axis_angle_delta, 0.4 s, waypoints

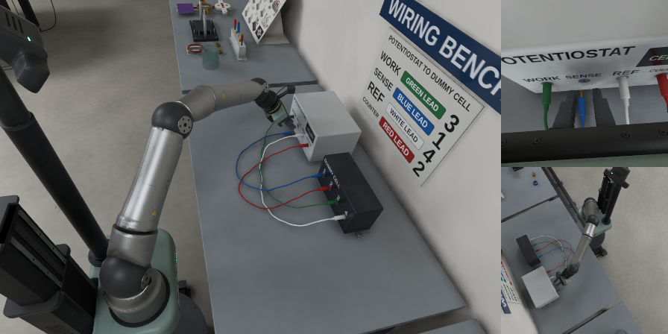R 616 481 61, 66 1 -75, 2 -100 0, 22. Base. Camera 222 -343 796, 19 64 -74, 97 -22 7

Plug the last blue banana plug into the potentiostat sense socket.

position: -0.2 -0.2 0.0; rotation: -0.01 -0.98 -0.20 0.5
